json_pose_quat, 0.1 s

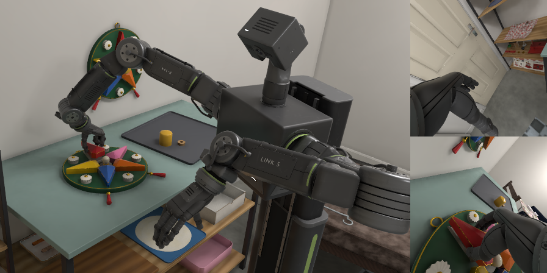R 351 -579 61, 0 0 -100, -94 -34 0, 35, tips 13 14 104, 20 59 105, 5 64 105, -8 35 47, -18 35 42. L 408 178 259, 0 0 -100, -100 0 0, 81, tips 13 10 103, 18 -89 104, 3 -90 105, -11 -90 102, -24 -88 86. Base. Camera 775 788 831, -50 -75 -44, -86 51 10
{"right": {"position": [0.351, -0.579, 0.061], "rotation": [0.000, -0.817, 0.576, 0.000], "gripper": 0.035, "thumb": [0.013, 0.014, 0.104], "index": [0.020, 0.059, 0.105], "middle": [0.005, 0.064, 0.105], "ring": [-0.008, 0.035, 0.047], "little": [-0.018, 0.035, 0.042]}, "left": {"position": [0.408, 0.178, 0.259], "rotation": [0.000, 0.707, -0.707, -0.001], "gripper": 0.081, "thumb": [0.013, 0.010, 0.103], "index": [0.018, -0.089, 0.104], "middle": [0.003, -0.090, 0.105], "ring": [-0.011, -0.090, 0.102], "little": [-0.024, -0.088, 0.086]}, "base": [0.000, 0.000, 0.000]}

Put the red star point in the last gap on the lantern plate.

{"right": {"position": [0.351, -0.581, 0.053], "rotation": [0.001, -0.820, 0.572, -0.004], "gripper": 0.020, "thumb": [0.014, 0.028, 0.102], "index": [0.020, 0.053, 0.103], "middle": [0.005, 0.057, 0.103], "ring": [-0.008, 0.036, 0.047]}}
